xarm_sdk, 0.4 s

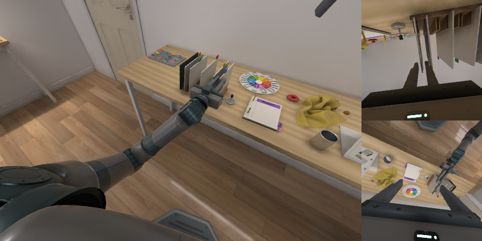R 555 -199 435, 27 18 -94, -3 98 18, 128. L 718 33 146, 96 -27 0, 27 96 0, 22. Base. Head 19 49. Camera 129 24 511, 62 21 -76, 32 -95 0
right.set_servo_cartesian([555.0, -199.1, 435.2, 169.1, 15.8, 178.8])
right.set_gripper_position(850)
left.set_servo_cartesian([717.7, 32.6, 145.5, -159.2, 89.7, -174.9])
left.set_gripper_position(147)
base.move(0.0, 0.0, 0.0)
head.move(18.9, 49.0)

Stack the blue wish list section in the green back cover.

right.set_servo_cartesian([554.7, -199.0, 435.3, 169.1, 15.8, 178.8])
left.set_servo_cartesian([720.4, 32.0, 145.7, -34.0, 89.7, -49.7])
left.set_gripper_position(1)
base.move(0.2, 0.0, 0.0)
